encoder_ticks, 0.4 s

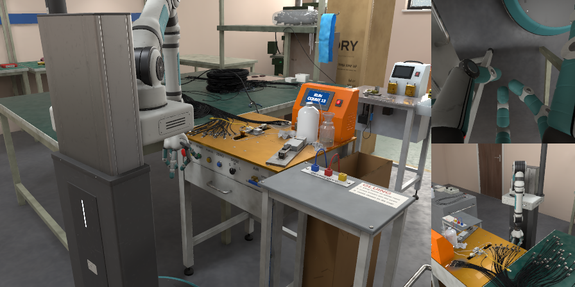R joints -32 47 130 -9 2 -66, 349 181 697, 0 -1 -100, -30 95 -1, 18, tips 0 -18 144, 111 -36 130, 10 13 144, -10 13 144, -107 -35 134. Torso joints 674. Base. Camera -571 -832 1277, 71 62 -33, 66 -75 -1
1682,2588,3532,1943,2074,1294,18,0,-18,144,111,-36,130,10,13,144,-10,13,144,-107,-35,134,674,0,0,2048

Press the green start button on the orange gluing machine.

1677,2585,3537,1953,2071,1289,24,0,-21,147,113,-37,129,12,17,147,-13,17,147,-114,-37,128,674,0,0,2048
